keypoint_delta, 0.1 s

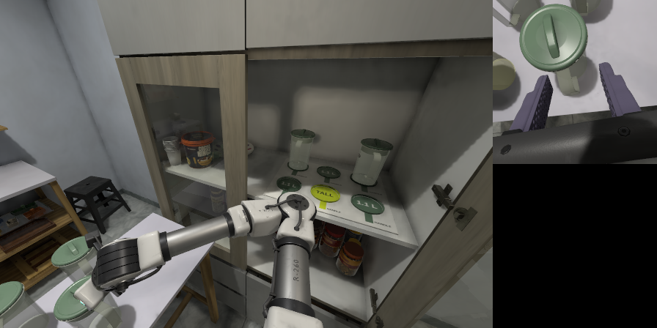R -354 477 251, -59 77 24, 38 0 93, 52. Base. Head 14 29. Camera 1471, 0 48 88, 100 0 0

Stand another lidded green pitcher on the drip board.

R488510485501500494497500495 B500500500
